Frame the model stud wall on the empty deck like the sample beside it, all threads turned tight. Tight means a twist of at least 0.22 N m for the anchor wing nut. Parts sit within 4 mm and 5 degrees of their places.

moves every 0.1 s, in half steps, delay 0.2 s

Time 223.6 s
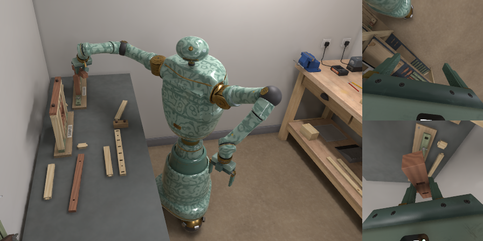C537 R352736677469587539421500438031e418705706 L563780502500600500575501434110e604668519

R468512610502546500500
R470518596502532502500
R476522577502518502500
R483526550
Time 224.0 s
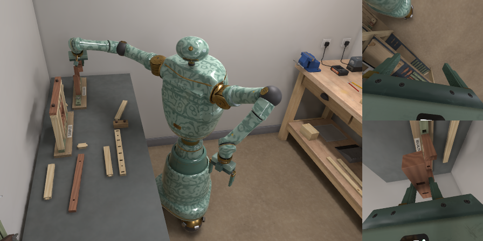C537 R346737700486587547404500471031e417706705 L563780502500600500575501434110e604668519

R491528527
R496520511500500500500
R499510504
R500506500
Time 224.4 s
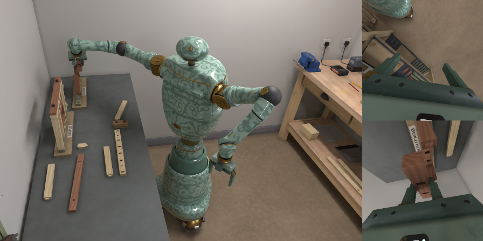C537 R342743710488587549403500476031e418706705 L563780502500600500575501434110e604668519

R500506498
R500506500
R500506500
hold
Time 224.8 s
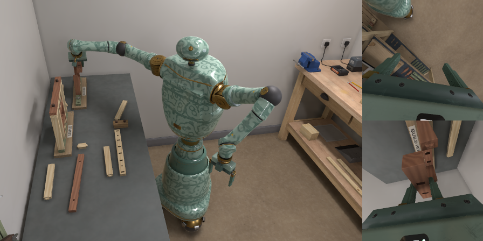C537 R342745710488587548403500477031e418706705 L563780502500600500575501434110e604668519

R502502500
hold
hold
R500498500
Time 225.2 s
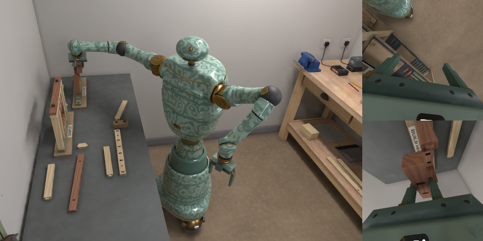C537 R342746710488587548403500476031e418706706 L563780502500600500575501434110e604668519

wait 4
R500498500
hold
hold
R496500499
R488502498
R482502497
R481504494502498502500
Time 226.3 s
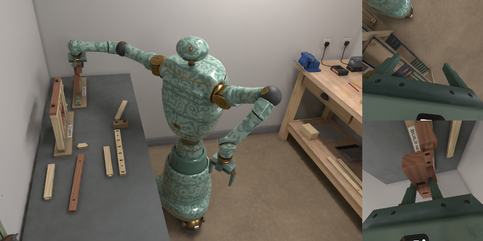C537 R342745710488587548403500477031e417706705 L563780502500600500575501434110e604668519

R480504496
R480504496
R482504497500500502500
R488504498
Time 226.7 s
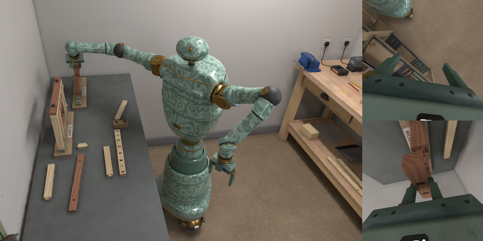C537 R337747709487586549403499476031e414707701 L563780502500600500575501434110e604668519

R494504501
R498506500
R500508500
R500510500
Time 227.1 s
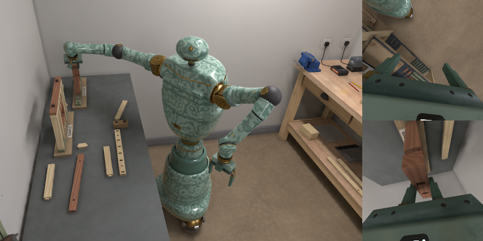C537 R335748709487586549403498476031e413708699 L563780502500600500575501434110e604668519

R502512500
R502512500
R500508500
hold
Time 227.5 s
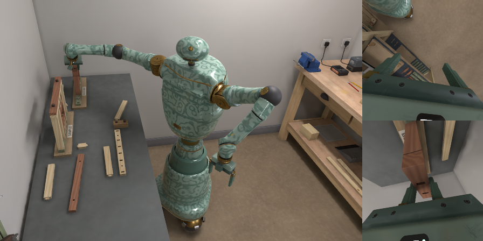C537 R335750709486586549403498476031e413709699 L563780502500600500575501434110e604668519

hold
hold
R500500500
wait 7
R500500500500500500513
hold
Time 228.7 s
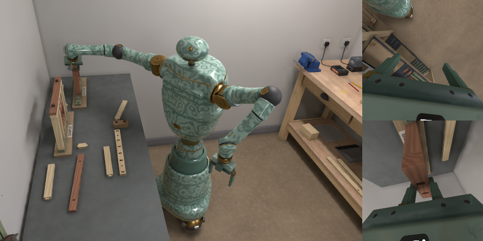C537 R335751708487586548403499476031e413709699 L563780502500600500575501434110e604668519

hold
hold
R502496502
R502492502
R500484500
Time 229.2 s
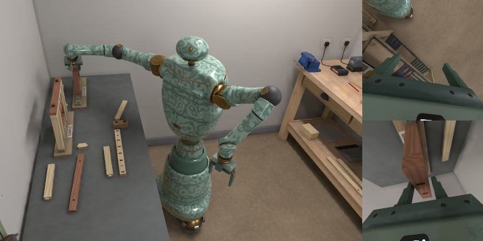C537 R335751708487586548403499476044e413709699 L563780502500600500575501434110e604668519

R500466500500498500500
R500446500502494500511
R498420498502482500500
R495404495504470501500
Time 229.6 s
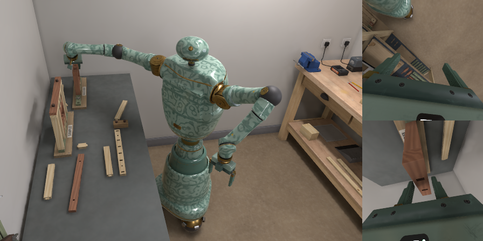C537 R335747709486586548403499475044e413708698 L563780502500600500575501434110e604668519

R491406484504462503500
R487424469504460503500
R482462452506460501500
R477504439506458501500
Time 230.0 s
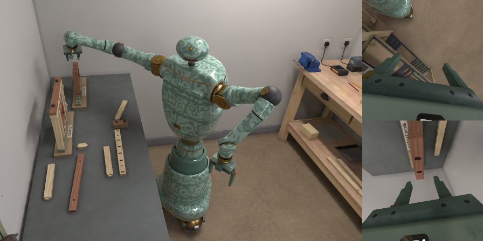C537 R334728707476585546410498457055e413706699 L563780502500600500575501434110e604668519

R474542432506452503500
R474566432505444505500
R477580435503440505500
R479586437503440505500
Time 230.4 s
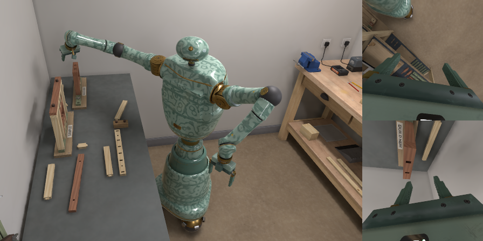C537 R329727695461583539428499430055e414706700 L563780502500600500575501434110e604668519

R481590440503440507500
R482596442501440506500
R485602447499442506500
R487606451499446506500
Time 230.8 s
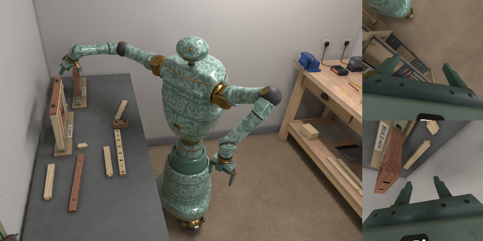C537 R324745681444580521465500406055e418706706 L563780502500600500575501434110e604668519

R489602457499454504500
R492592466499464504500
R494574475499478504500
R497556483500490502500
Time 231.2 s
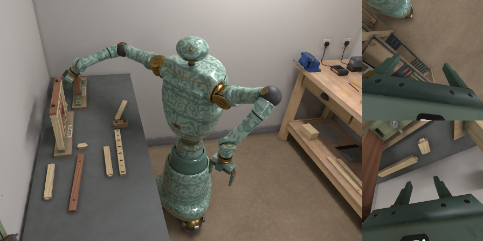C537 R321767670437578498503500400055e417708705 L563780502500600500575501434110e604668519

R497534491
R499520494
R500510498
R500506498
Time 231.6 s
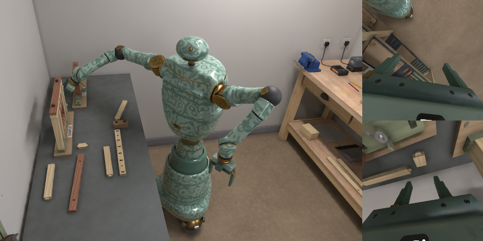C537 R319780666436576491514500401055e415712702 L563780502500600500575501434110e604668519

R500504500
R500502500
hold
hold
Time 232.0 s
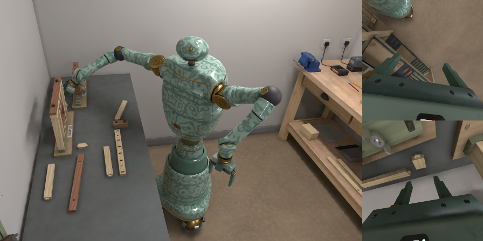C537 R319782665436577491514500401055e414713701 L563780502500600500575501434110e604668519

R500514500
R500532500
R500548500
R500554500498498500500
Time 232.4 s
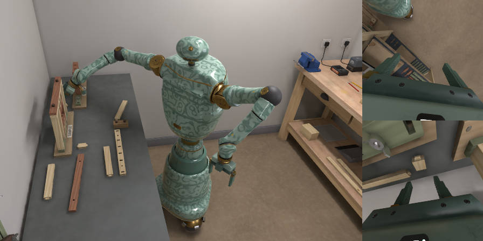C537 R319784665436577491514500401055e414713701 L563780502500600500575501434110e604668519

R500546500
R502534500
R502520500
R502510500
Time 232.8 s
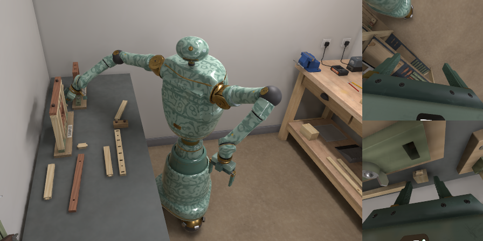C537 R319794665436577490514499401055e413717697 L563780502500600500575501434110e604668519

hold
hold
R500500500500500500460
R500500500500500500460
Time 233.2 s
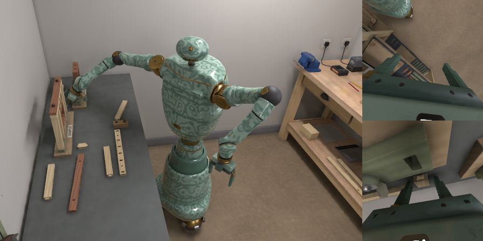C537 R319797665436577490514499401055e412719696 L563780502500600500575501434110e604668519

R500498500500500500461
hold
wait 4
R500492500
R502482500
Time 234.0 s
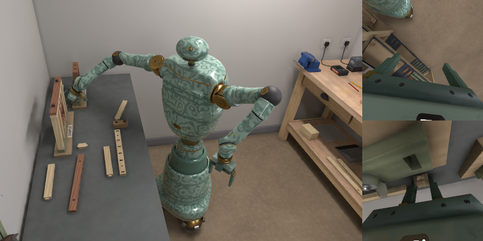C537 R319797665436577490514499401031e412719696 L563780502500600500575501434110e604668519

R511468504
R525456507500498500500
R547440511500488502500
R567430512501474504500e550438570
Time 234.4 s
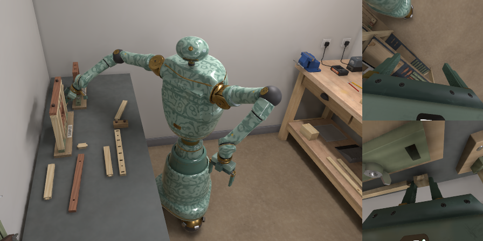C537 R321792665436576490514499401031e413716698 L563780502500600500575501434110e604668519

R585426515504460501500e566436575
R591428517505450495500
R585430522511448486500
R579434525518448477500
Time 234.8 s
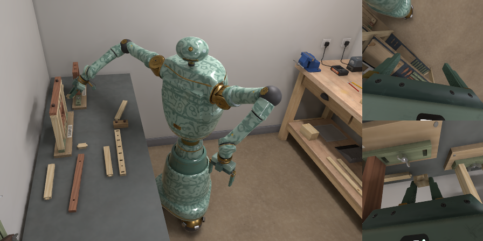C537 R336776668439576478536502407031e423704712 L563780502500600500575500433110e604668519

R566436526523448474500
R553438532527450472500
R537438541531452473500
R524440549535454474500
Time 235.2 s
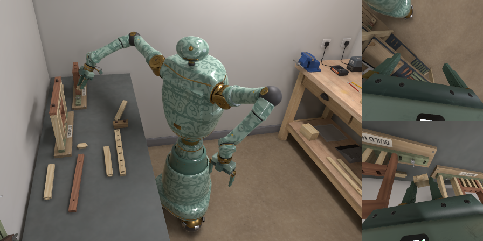C537 R351763674461587471568506427031e435694720 L563780502500600500575501434110e604668519

R513444551537456476500
R504446554540460479500e462506473
R500446557544462480500e461512470
R497446558546462482500e459512468
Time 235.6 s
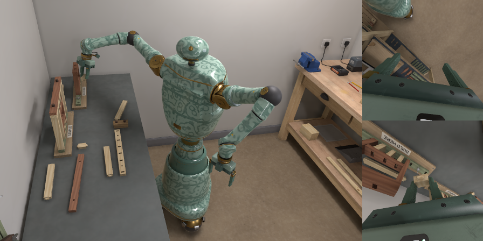C537 R356750685485598487589508455031e433692718 L563780502500600500575501434110e604668519

R497446560550464485500e467510472
R497446562551466487500
R494444564551468489500
R490444565552468493500
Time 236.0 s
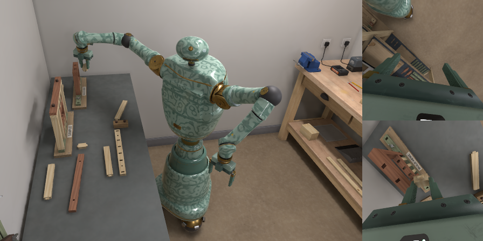C537 R356738697497598519598507483031e426695713 L563780502500600500575500434110e604668519

R482446566552468495500
R468450563551470499500e490506490
R445474545548474503500
R424500525544476504500
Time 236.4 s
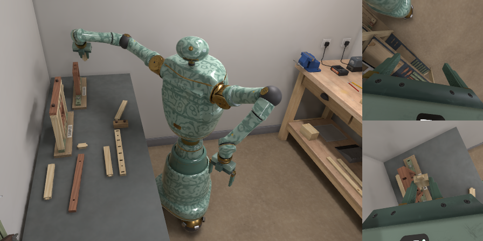C537 R353726711493585552600503509031e422695710 L563780502500600500575501434110e604668519

R419526508534484502500
R429542497524494502500
R456546494514498503500
R481540494
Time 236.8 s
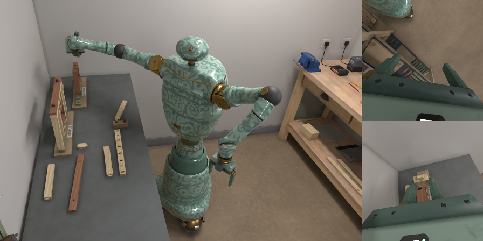C537 R338728716483568571597500523031e414708701 L563780502500600500575501434110e604668519

R494526499
R498514500
R498508500500500500500
R500508500
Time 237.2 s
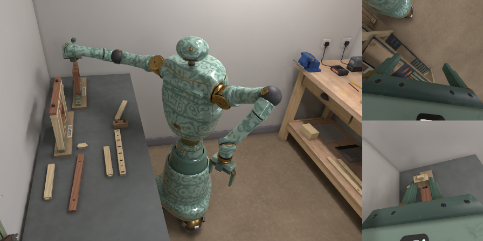C537 R333735716482564574597500523031e411716695 L563780502500600500575501434110e604668519

hold
R502502500
hold
hold
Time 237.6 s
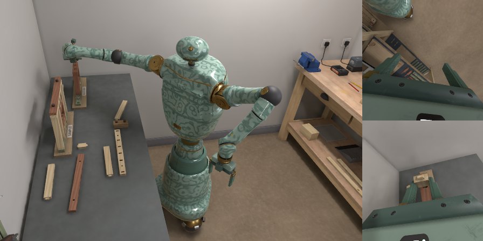C537 R333736715482564575597500523031e411716695 L563780502500600500575501434110e604668519

hold
R500504500
R500508500498498500500
R500512500
R502514500
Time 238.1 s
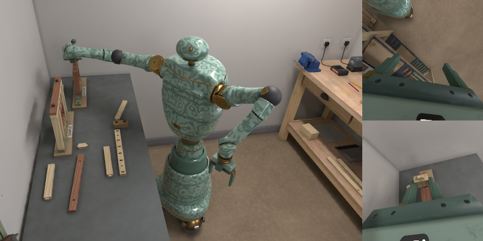C537 R333737715482564574597500524031e411716695 L563780502500600500575501434110e604668519

R502514500
R500514500
R500514500
R500512500
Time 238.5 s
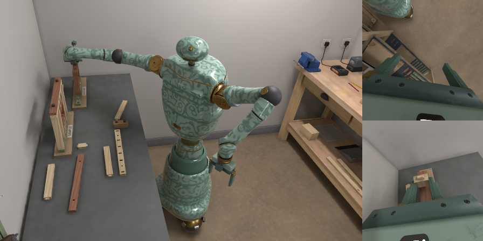C537 R333740715481565574597500524031e412716696 L563780502500600500575501434110e604668519

R500506500
hold
hold
hold
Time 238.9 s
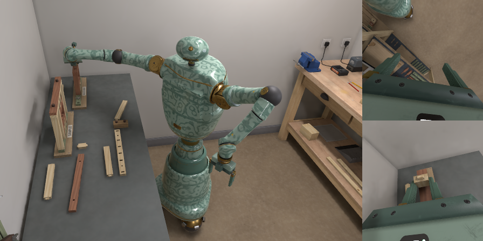C537 R333742715482565574597500524031e412716697 L563780502500600500575501434110e604668519

hold
R500502500
R500504500
hold
hold
R500500502
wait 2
R500500500
R500500500500500500513
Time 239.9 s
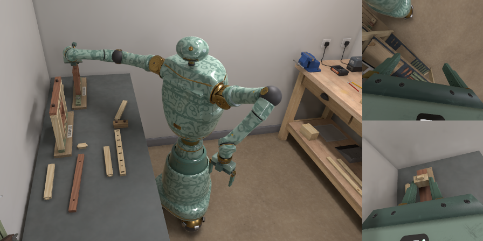C537 R333742715481565574597500524031e412716697 L563780502500600500575501434110e604668519

hold
hold
R502494500
R502488500
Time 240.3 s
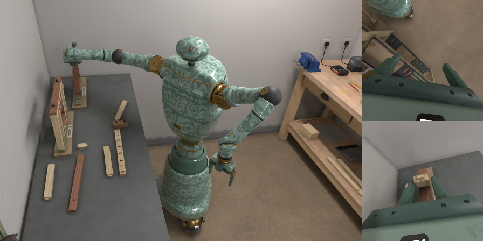C537 R333742715482565574597500524044e412716697 L563780502500600500575501434110e604668519

R505476497
R510466492500500500512
R527472476496502501500
R551488456492506499500
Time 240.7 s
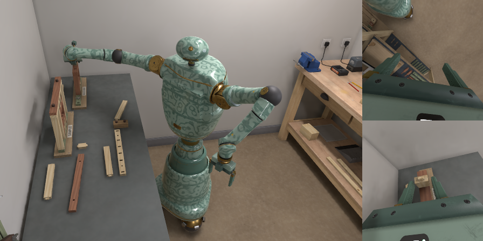C537 R334739715481565574597500524046e412716697 L563780502500600500575501434110e604668519

R572506440486514497500
R584522430480522496500
R580530431476524496500
R566530437476524496500
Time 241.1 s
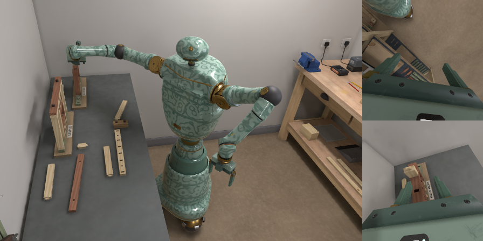C537 R346737704486570570598501518056e415710701 L563780502500600500575500434110e604668519

R559528442476524496500
R560532430472528499500e502472500 Le500500500
R565538412465534500500e502456498
R563540398461538503500e503454496
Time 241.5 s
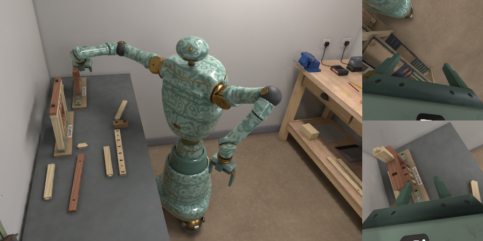C537 R359743690499581558600501500056e416705704 L563780502500600500575500434110e604668519

R557540390458540507500e504468499
R551540389458542509500e502498502
R544540390457542513500
R539538389458542517500
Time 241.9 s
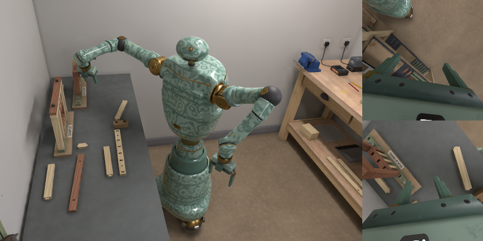C537 R372752668508594533596502473056e417697703 L563780502500600500575501434110e604668519

R535538388460542519500
R529536387462542521500
R524536389463542524500
R520536388465540526500
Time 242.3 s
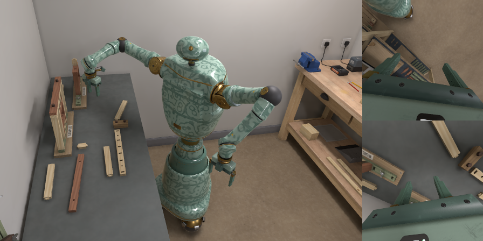C537 R380760645500600504583502444056e417699705 L563780502500600500575501434110e604668519

R517536385468540531500
R511534382472540531500
R507532383474538532500
R501532384478536533500
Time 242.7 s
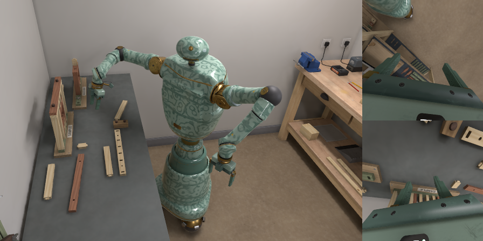C537 R384768621478596484562502422056e415713701 L563780502500600500575500434110e604668519

R495530383480534533500
R487528384484530530500
R480528389487528528500
R476528398490522523500
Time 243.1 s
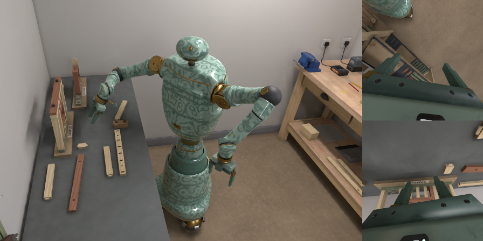C537 R383775597453586480540501408056e412741682 L563780502500600500575500434110e604668519

R478524411493514515500
R483518428496506509500
R488514445
R492510466
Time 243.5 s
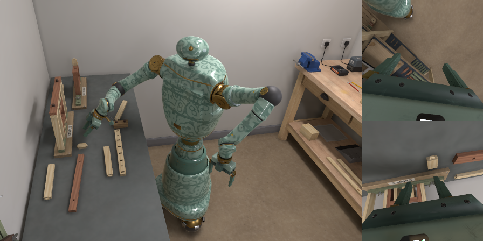C537 R378780576439578484526500404056e415754658 L563780502500600500575500434110e604668519

R497504483500500502500
R499502494
R499502494
R499502494
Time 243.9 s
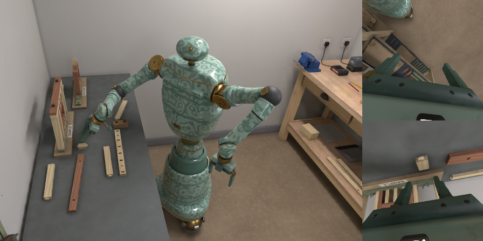C537 R377782570438577484526500403056e417755650 L563780502500600500575501434110e604668519

R499500494
R499500496
hold
hold
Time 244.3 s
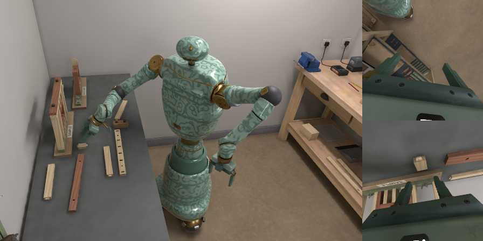C537 R376782568438577483526500403056e417755649 L563780502500600500575501434110e604668519

R500498500
hold
hold
R500498500
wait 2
R500512500
R498530500e499502504
R498546500498502500500e501506504
